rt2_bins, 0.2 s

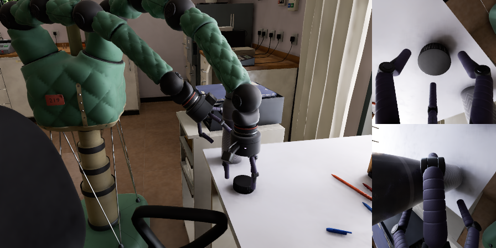R 351 579 859, 10 71 -69, 80 -47 -36, 102. L 523 608 785, 3 2 -100, -27 -96 -3, 87. Camera 1184 412 1244, -92 4 -39, 5 100 -3

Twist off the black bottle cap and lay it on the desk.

0 125 109 137 128 128 128 1 129 129 146 140 116 119 38
